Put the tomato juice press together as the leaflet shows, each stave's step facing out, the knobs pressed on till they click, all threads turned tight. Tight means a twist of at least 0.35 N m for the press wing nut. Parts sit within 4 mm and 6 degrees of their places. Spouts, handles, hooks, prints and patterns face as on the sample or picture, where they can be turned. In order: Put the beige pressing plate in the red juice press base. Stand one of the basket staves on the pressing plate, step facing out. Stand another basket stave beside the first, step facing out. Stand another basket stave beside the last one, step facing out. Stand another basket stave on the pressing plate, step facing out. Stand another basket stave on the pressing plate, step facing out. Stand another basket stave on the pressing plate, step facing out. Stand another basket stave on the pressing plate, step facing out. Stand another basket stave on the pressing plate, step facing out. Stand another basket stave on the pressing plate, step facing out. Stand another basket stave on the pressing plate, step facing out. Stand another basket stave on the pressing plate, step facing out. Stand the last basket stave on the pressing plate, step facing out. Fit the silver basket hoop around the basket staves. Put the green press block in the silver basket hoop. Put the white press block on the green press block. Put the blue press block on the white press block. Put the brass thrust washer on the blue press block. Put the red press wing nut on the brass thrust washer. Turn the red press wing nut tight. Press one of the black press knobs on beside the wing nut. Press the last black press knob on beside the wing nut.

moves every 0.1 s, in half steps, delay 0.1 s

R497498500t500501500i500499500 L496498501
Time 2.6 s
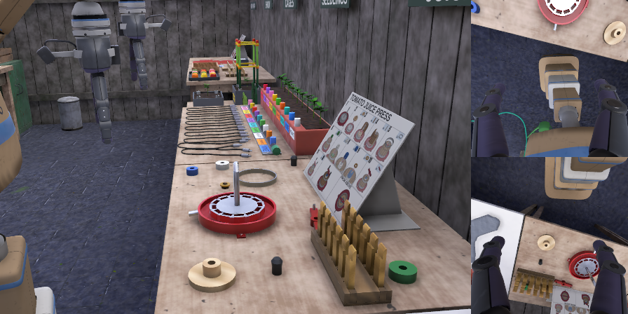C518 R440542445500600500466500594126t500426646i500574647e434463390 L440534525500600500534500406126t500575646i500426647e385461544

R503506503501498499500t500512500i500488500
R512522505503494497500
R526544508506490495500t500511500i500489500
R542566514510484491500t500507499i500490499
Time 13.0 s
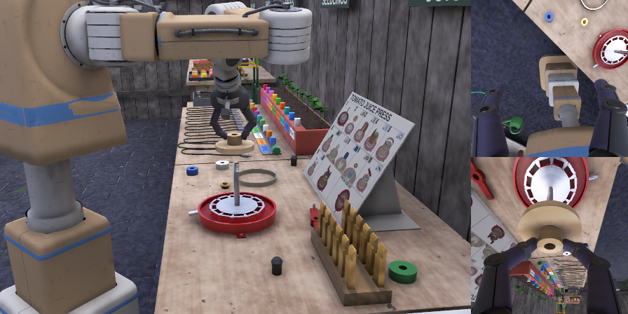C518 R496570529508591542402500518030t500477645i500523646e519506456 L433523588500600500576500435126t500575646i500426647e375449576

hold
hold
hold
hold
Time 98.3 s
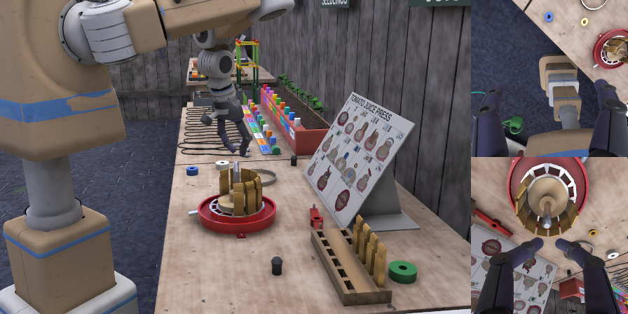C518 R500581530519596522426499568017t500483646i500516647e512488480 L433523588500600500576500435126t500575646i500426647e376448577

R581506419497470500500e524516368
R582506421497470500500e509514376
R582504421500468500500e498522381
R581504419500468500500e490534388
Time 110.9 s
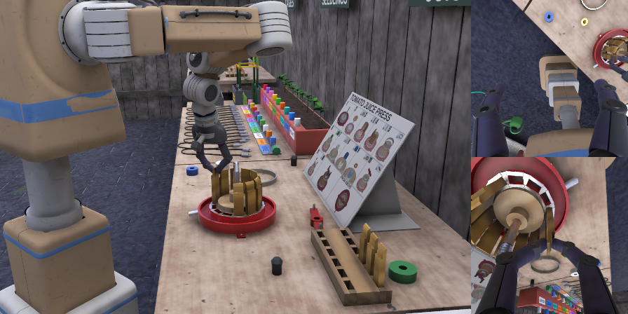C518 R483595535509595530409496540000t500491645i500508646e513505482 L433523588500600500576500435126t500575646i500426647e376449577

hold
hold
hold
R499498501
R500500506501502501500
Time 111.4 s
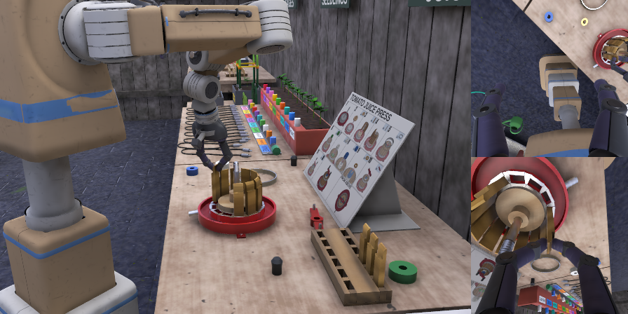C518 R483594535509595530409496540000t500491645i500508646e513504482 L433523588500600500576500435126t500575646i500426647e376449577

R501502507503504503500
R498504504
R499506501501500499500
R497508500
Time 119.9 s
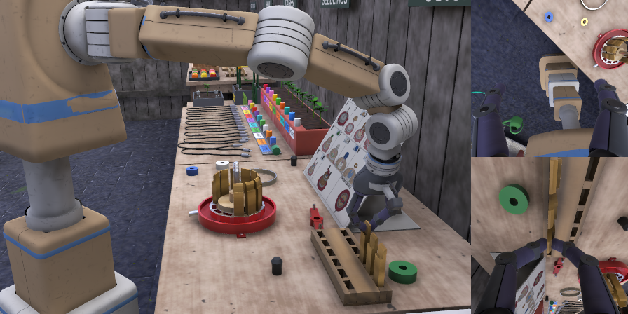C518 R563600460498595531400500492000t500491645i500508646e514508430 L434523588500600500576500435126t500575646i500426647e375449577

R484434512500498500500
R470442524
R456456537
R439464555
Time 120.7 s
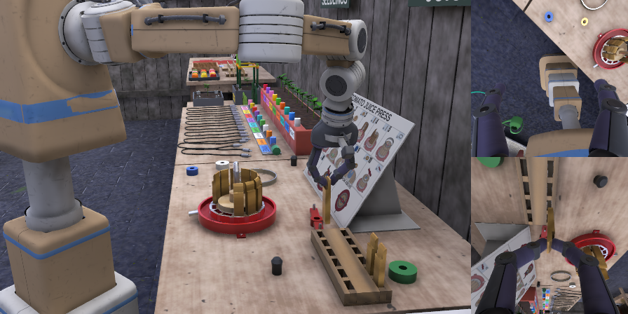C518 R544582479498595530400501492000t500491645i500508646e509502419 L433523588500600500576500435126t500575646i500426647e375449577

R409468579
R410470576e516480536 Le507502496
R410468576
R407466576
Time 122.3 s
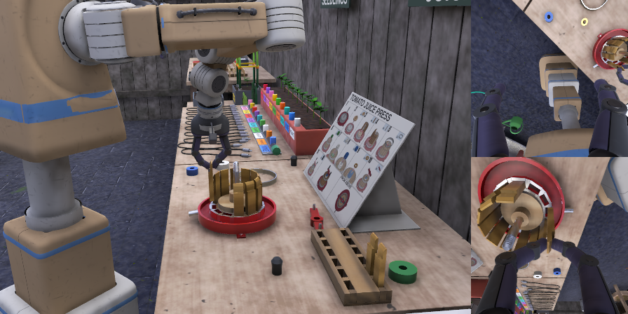C518 R481589525496595530400499491000t500491645i500508646e517502468 L433523588500600500576500435126t500575646i500426647e376449577

R510518518
R509506513
hold
hold
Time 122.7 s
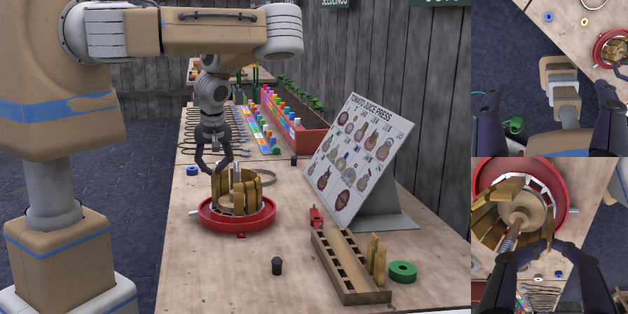C518 R482594528496595530400498491000t500491645i500508646e517506469 L433523588500600500576500435126t500575646i500426647e376449577

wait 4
R497498497
hold
hold
hold
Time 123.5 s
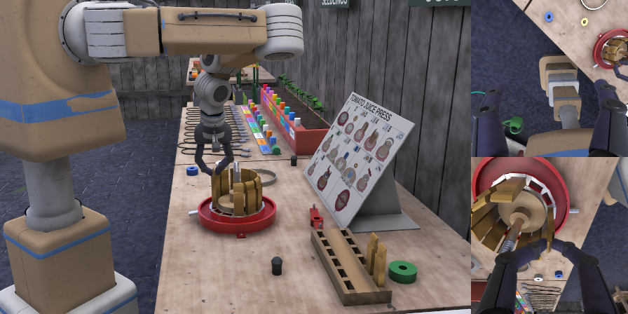C518 R482594527496595530400499491000t500491645i500508646e517506468 L433523588500600500576500435126t500575646i500426647e376449577

R496498501
R496498504501498501500
R496502504
R497506503
R497508500
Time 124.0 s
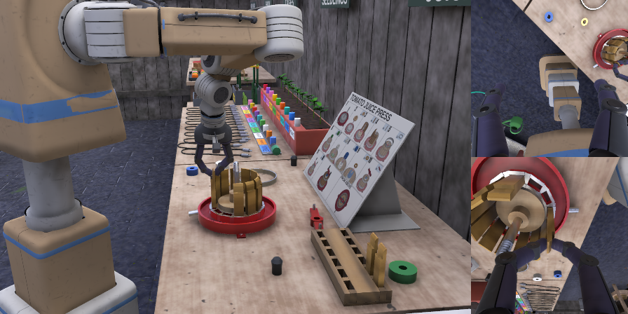C518 R482595528495595530400498491000t500491645i500508646e517506468 L433523588500600500576500435126t500575646i500426647e376449577

R497508500
R497508500
R496508498
R496508498
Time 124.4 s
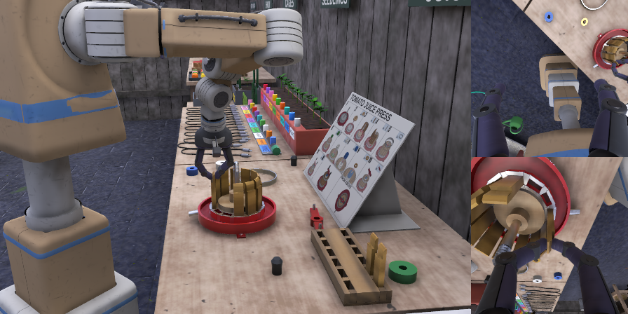C518 R482597528495595530400498491000t500491645i500508646e517508469 L433523588500600500576500435126t500575646i500426647e376449577

R497508500t500513494i500479489
R497506500t500504498i500494497
Rt500499500i500501500
R497498500t500497500i500503500
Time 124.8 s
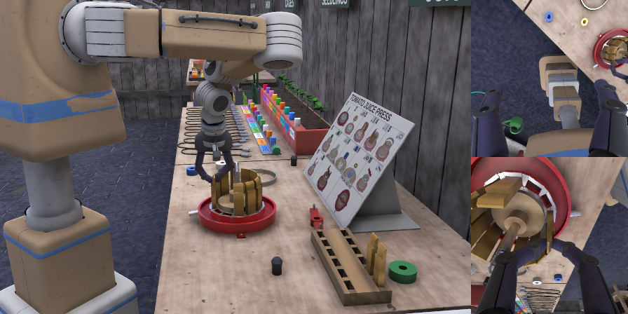C518 R482599528495595530400498491002t500490645i500509646e517510469 L433523588500600500576500435126t500575646i500426647e376449577

Rt500496500i500503500
hold
Ri500503500
R497494500i500503500
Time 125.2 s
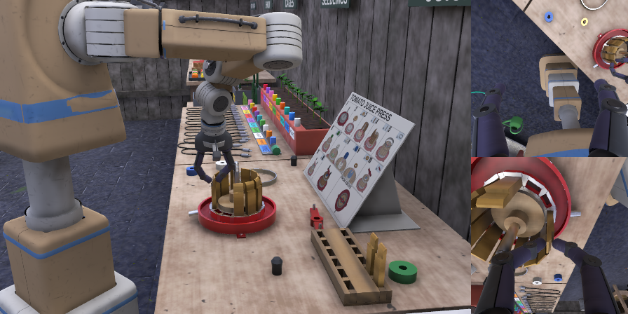C518 R482599528495595530400498491009t500486645i500512646e517510469 L433523588500600500576500435126t500575646i500426647e376449577

R499480499t500499501i500503500
R499462499t500497501i500503500e501468501
R497442497
R502430493
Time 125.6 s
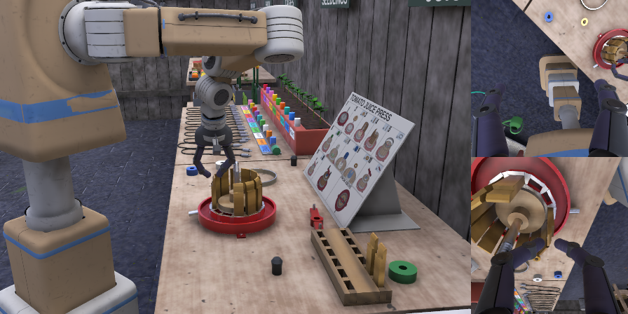C518 R482594528495595531400498491014t500484646i500515646e517507468 L433523588500600500576500435126t500575646i500426647e376448577

R514438485
R527452473
R539472460
R551488449
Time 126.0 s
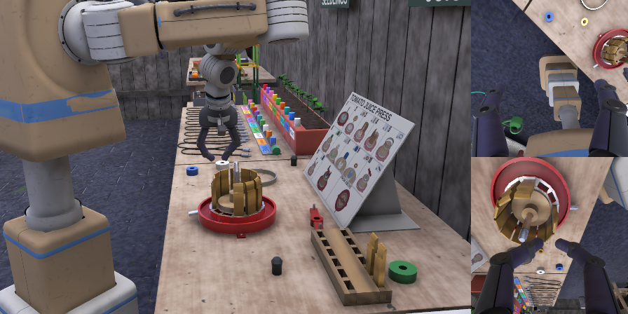C518 R487582523495595531400498491016t500483646i500516646e518498462 L433523588500600500576500435126t500575646i500426647e376448577

R566498435
R575502427
R579504421500500497500
R579504421
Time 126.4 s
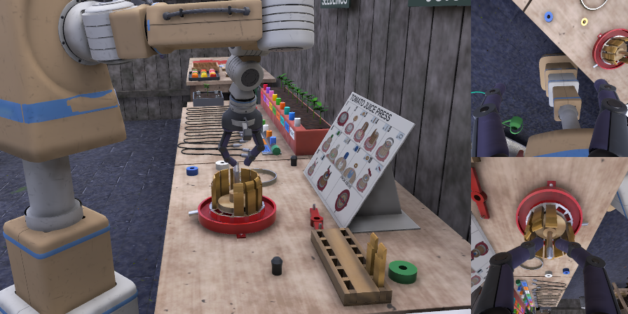C518 R502582509495595531400498490016t500483646i500516646e517500440 L434523588500600500576500435126t500575646i500426647e376448577

R579504423
R578502425499502499500
R578502425
R581504422
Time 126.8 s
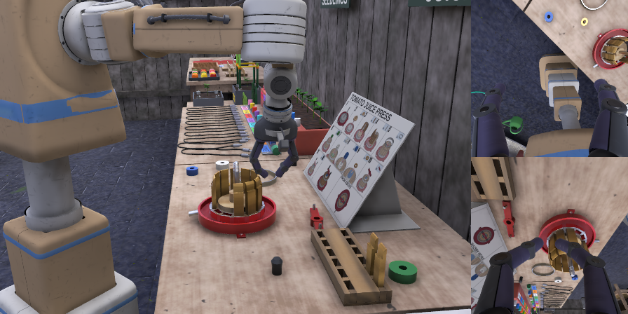C518 R520584492496595531400498491016t500483646i500516646e511503422 L433523588500600500576500435126t500575646i500426647e376449577

R579504421
R579504423
R578502425
R578502425499500496500
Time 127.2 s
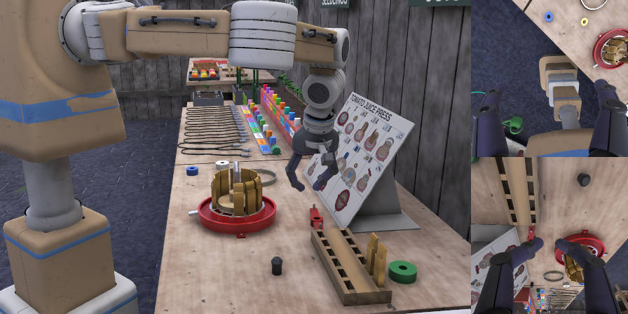C518 R538585475496595531400498491016t500483646i500516646e506504414 L433523588500600500576500435126t500575646i500426647e376449577

R578504425
R578504425
R566504435
R555510445e527498548
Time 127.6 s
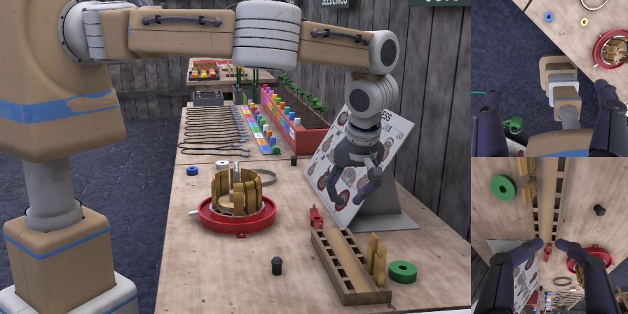C518 R555587458497595532400499492016t500483646i500516646e508504416 L433523588500600500576500435126t500575646i500426647e375449577

R540524461e526502550
R531534472
R515538484
R503532495
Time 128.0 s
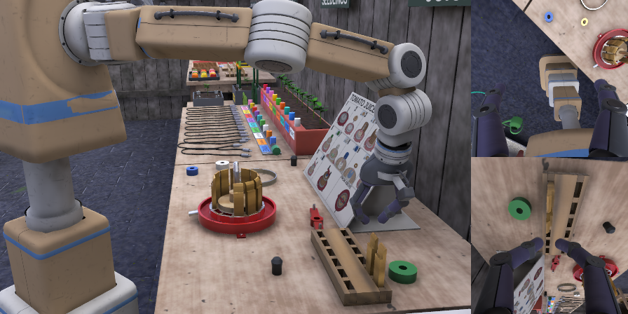C518 R564593450497595531400499491016t500483646i500516646e513505426 L433523588500600500576500435126t500575646i500426647e375449577

R497518497
hold
hold
hold
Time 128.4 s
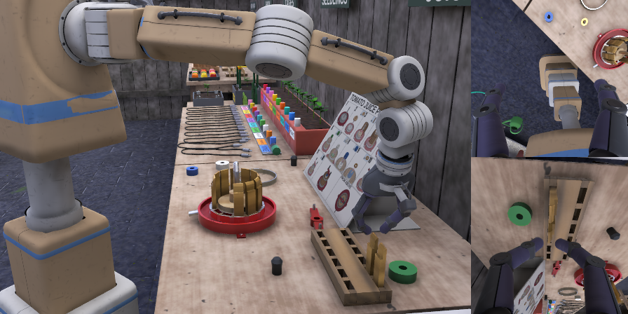C518 R564597450497595531400500491016t500483646i500516646e513507428 L433523588500600500576500435126t500575646i500426647e375449577

hold
hold
R496496501
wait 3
R493506501
R493516501t500505500i500496500
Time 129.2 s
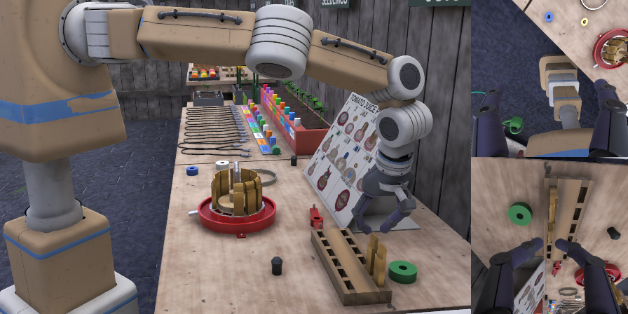C518 R564597450497595531400500491016t500483646i500516646e513507428 L433523588500600500576500435126t500575646i500426647e375449577

R493520501
R496518501t500505500
R496510501t500505500i500496500
Rt500505500i500496500
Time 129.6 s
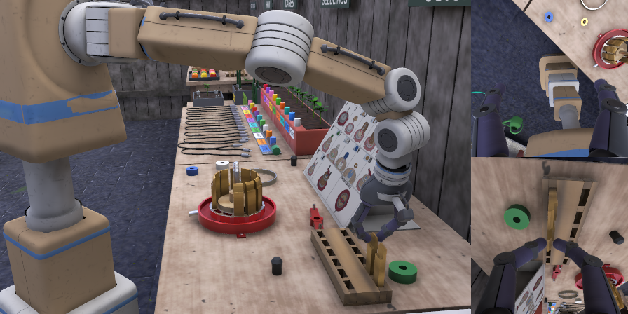C518 R564602450497595531400500491008t500488646i500512646e513510428 L433523588500600500576500435126t500575646i500426647e375449577

Rt500505500i500496500
R496496498t500503498i500495498
Rt500510494i500483492
Rt500517490i500473485
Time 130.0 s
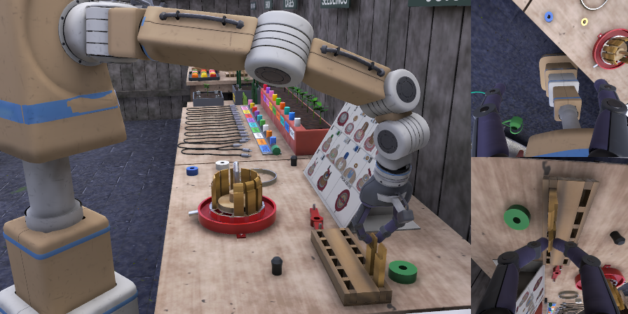C518 R564602450497595531400500491003t500491646i500511647e513510428 L433523588500600500576500435126t500575646i500426647e375449577

R496494501t500520489i500471483
R494478500
R494460500
R490442504
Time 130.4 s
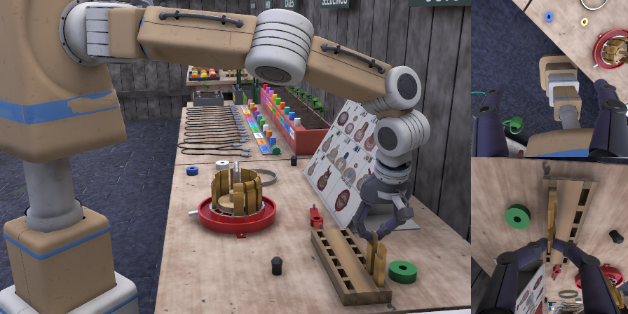C518 R564600450497595531400500492000t500492645i500509646e513509428 L434523588500600500576500435126t500575646i500426647e375449577

R483436508500498500500
R468442512500494500500
R452456522501490501500
R432474535501488501500
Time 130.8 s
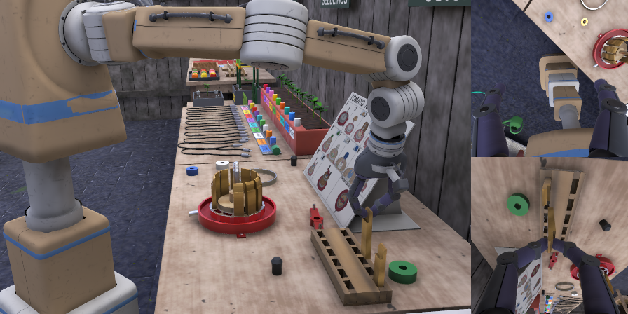C518 R560588452497595531401501489000t500492645i500509646e511504421 L433523588500600500576500435126t500575646i500426647e375449577

R417488545499488501500
R405494553500486503500
R401494560501484501500
R399494564501484501500
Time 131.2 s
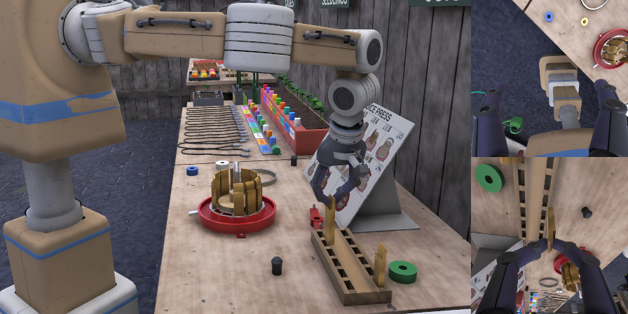C518 R542586462494595530402500479000t500492645i500509646e505505412 L433523588500600500576500435126t500575646i500426647e375449577

R400494566501484504500
R404496570501484504500
R405496574501482501500
R405496577501482501500
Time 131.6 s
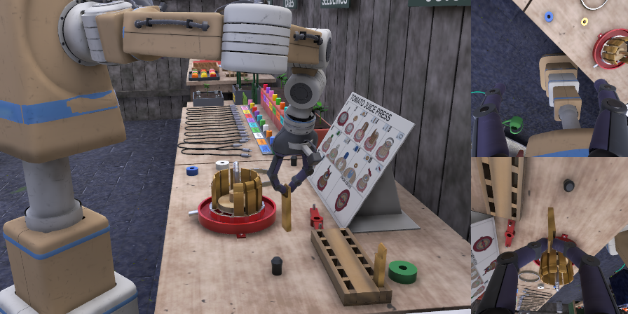C518 R522585477490595528406500467000t500492645i500509646e504505411 L433523588500600500576500435126t500575646i500426647e376449577

R409494579501484504500e534486556
R411494580501484504500e540482574 Le505500503
R413496583500484503500e541482590
R416496583500484503500e537486601
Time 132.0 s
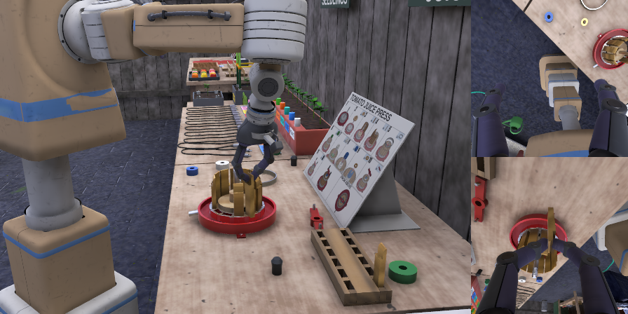C518 R503585495486595527410499456000t500492645i500509646e511502422 L433524588500600500576500435126t500575646i500426647e376448578

R424496580501484501500e529488603
R437502570501486501500
R450512555501490501500
R467526544501492501500
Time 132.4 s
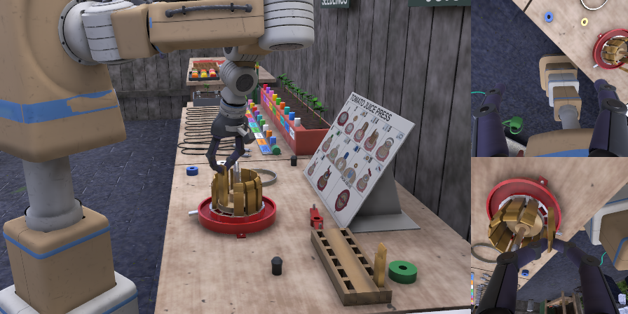C518 R488585511482595525416498446000t500492645i500509646e518499444 L433523588500600500576500435126t500575646i500426647e376449577

R478536536501492501500
R490532531
R497520530
R499506520
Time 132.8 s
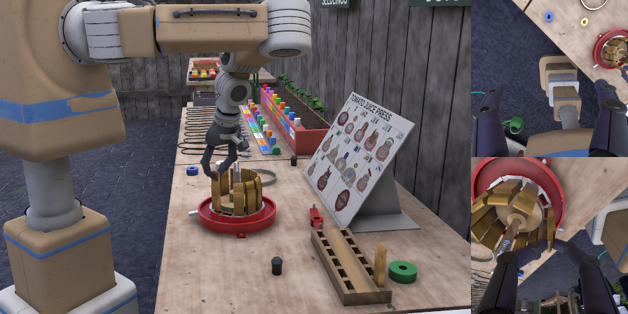C518 R485593519480595524418498443000t500492645i500509646e518503456 L433523588500600500576500435126t500575646i500426647e376449577

R498498507
hold
hold
hold
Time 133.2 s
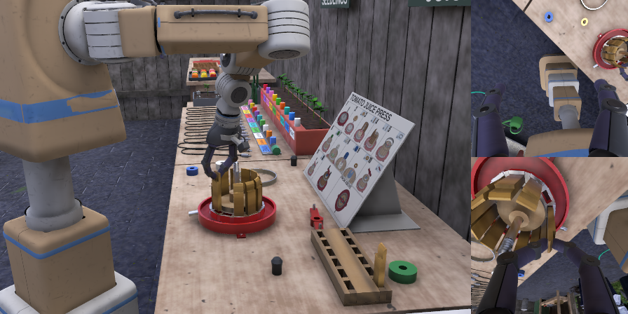C518 R485593521480595525418498443000t500492645i500509646e518504458 L433523588500600500576500435126t500575646i500426647e376449577

hold
R499498499
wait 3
R497498500499498499500
R497500503497498500500
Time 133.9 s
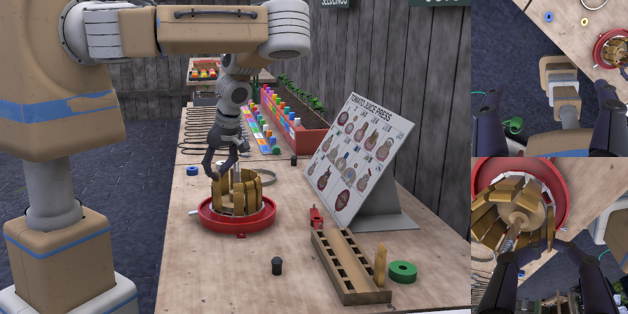C518 R485593520480595525418498443000t500492645i500509646e518504458 L433523588500600500576500435126t500575646i500426647e376449577

R498502504
R499506501
R497508500
R496508498
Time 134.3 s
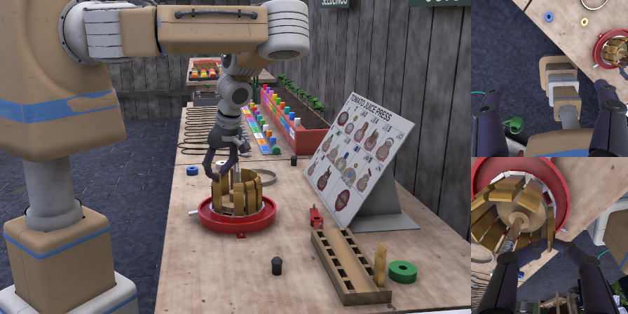C518 R485595521480595523418497442000t500492645i500509646e518505459 L433523588500600500576500435126t500575646i500426647e376449577

R496508498
R497508500
R497508500
R497508500t500513494i500479489
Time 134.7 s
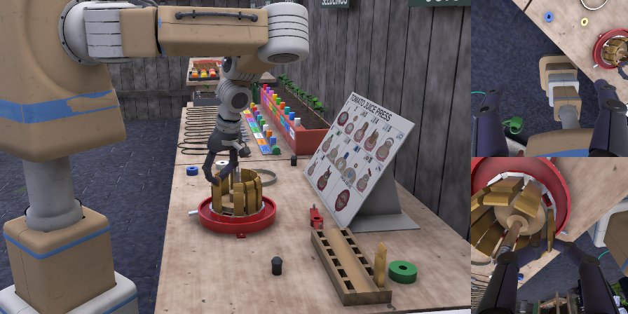C518 R485597521480595523419497442000t500492645i500509646e518506460 L433523588500600500576500435126t500575646i500426647e376449577

R497506500t500504498i500493497
R497502500t500499500i500501500
Rt500497500i500503500
Rt500496500i500504500
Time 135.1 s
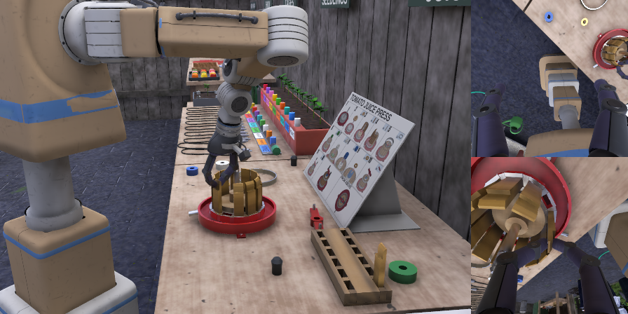C518 R485599521480595523419497442003t500491645i500510646e518507460 L433523588500600500576500435126t500575646i500426647e376449577

hold
Rt500497500
Rt500498500
Rt500498500i500501500
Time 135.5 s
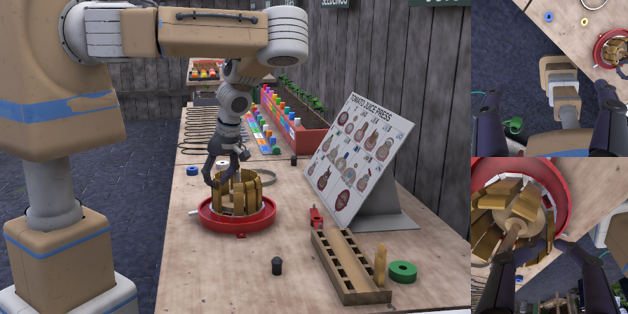C518 R485599521480595523419497442010t500487645i500514646e518507460 L433523588500600500576500435126t500575646i500426647e376449577

Rt500498500
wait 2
Rt500498501
R499494501t500497501i500502500
R499478501t500496501
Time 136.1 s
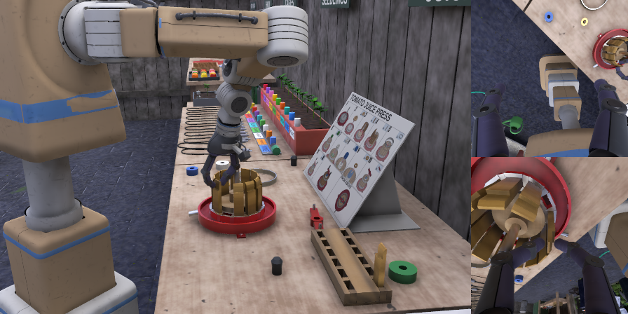C518 R485599521480595524418497442013t500485645i500515646e518507460 L433523588500600500576500435126t500575646i500426647e376449577

R499460499499502501500
R503446492496516504500t500499500
R511440482493534507500t500501500
R523452471491546508500e502474458
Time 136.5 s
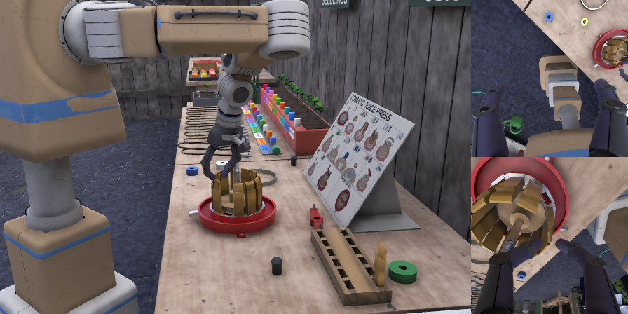C518 R486592520480595524416496447018t500482646i500516646e518503458 L433524588500600500576500435126t500575646i500426647e376449577

R535468461491554511500e499480445
R545484451489560512500
R550494447488564514500
R551498446488564514500
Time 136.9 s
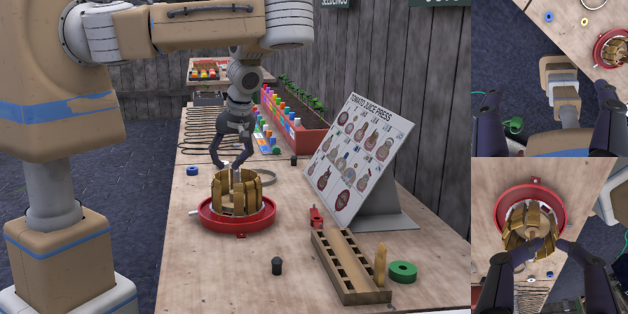C518 R494585512482595525402486484017t500483646i500516646e518500445 L433523588500600500576500435126t500575646i500426647e376449577

R548498446489564512500
R550498447489564512500
R551500446491566514500
R551500446491566514500
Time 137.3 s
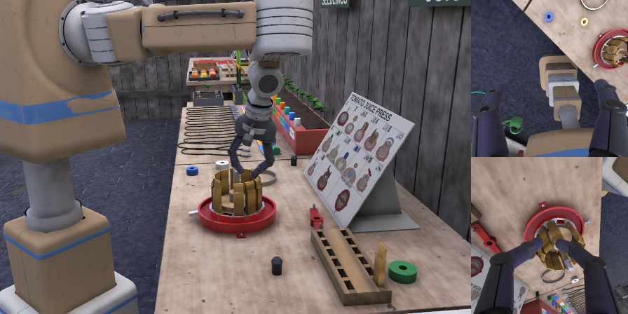C518 R505585500484595525409476534017t500483646i500516646e515501431 L433523588500600500576500435126t500575646i500426647e376449577

R551500443491564514500
R551498443491564514500
R550498445492564512500
R550498447494564514500
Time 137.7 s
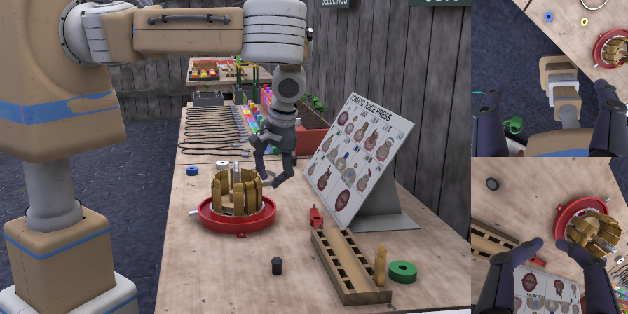C518 R517585488487595527439471574017t500483646i500516646e510503421 L433523588500600500576500435126t500575646i500426647e376449577

R551500446492566515500
R552498445492566515500
R551498446494564514500
R550498445494566514500
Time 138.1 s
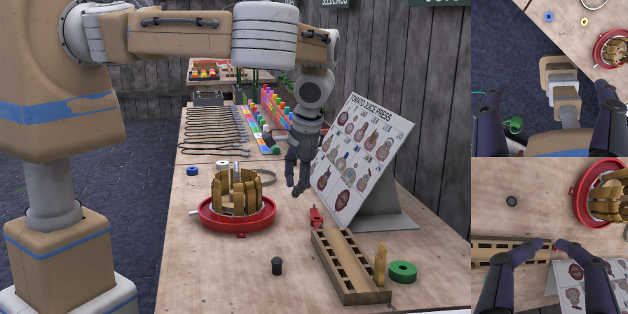C518 R529586476489595528485471594017t500483646i500516646e507504415 L433523588500600500576500435126t500575646i500426647e376449577

R550498445494566514500
R551498446495566515500
R551498446495564515500
R551498446495564515500
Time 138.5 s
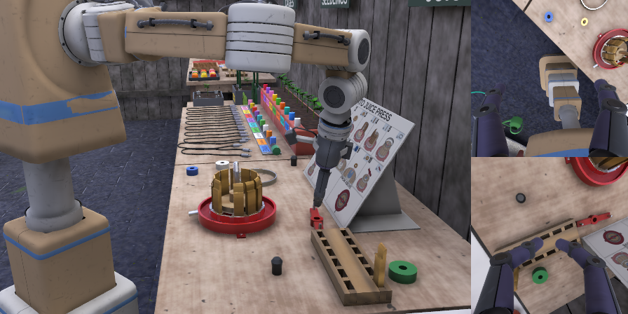C518 R541586464491595529536476590017t500483646i500516646e505505412 L433523588500600500576500435126t500575646i500426647e376449577

R550498447496564514500
R548498446496564514500
R548500446496564514500e518496529
R550502447495564515500e526494547
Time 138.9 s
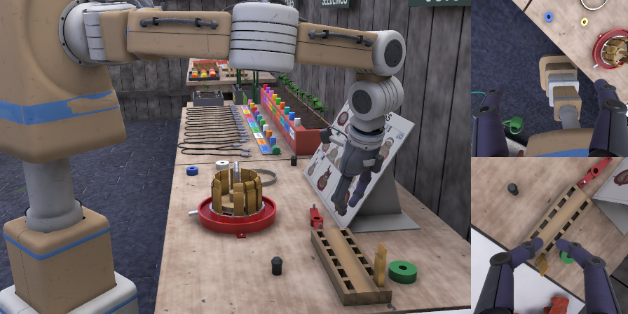C518 R552586452494595531576485563017t500483646i500516646e507505415 L433523588500600500576500435126t500575646i500426647e376449577

R548508452496562514500
R537520461498556513500
R524534470498546510500
R512538481498530507500
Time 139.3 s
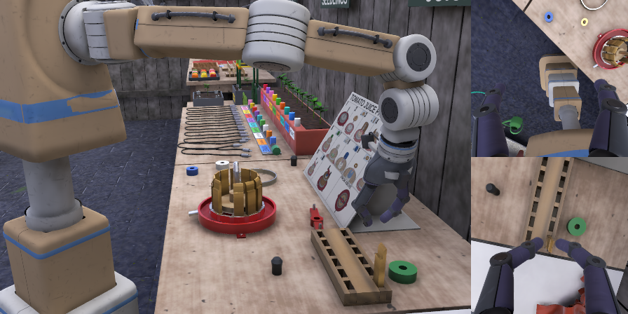C518 R563590442496595531597496522017t500483646i500516646e512505425 L434524588500600500576500435126t500575646i500426647e376449578

R503532492500512503500
R497518497499504499500
hold
hold
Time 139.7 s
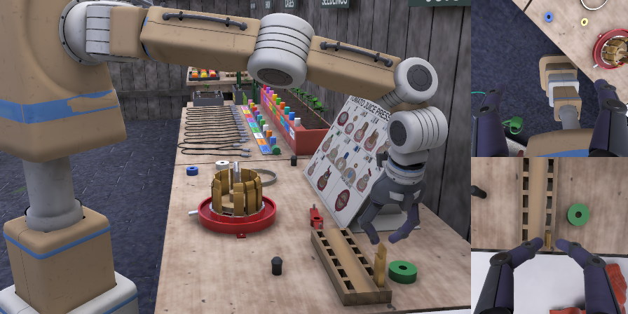C518 R565597440497595531600500508017t500483646i500516646e514511431 L434523588500600500576500435126t500575646i500426647e375449578

R496496501500500500500
hold
hold
R493504501
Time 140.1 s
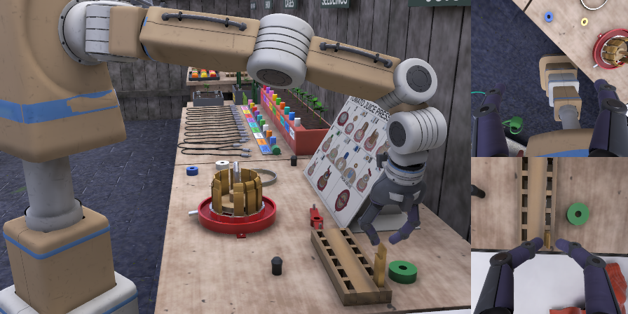C518 R565597439497595531600500508017t500483646i500516646e514511431 L433523588500600500576500435126t500575646i500426647e376449578

R491514502t500506500i500496501e499506496
R491520502e497512500
R491518502t500506500
R493510501t500506500i500494500
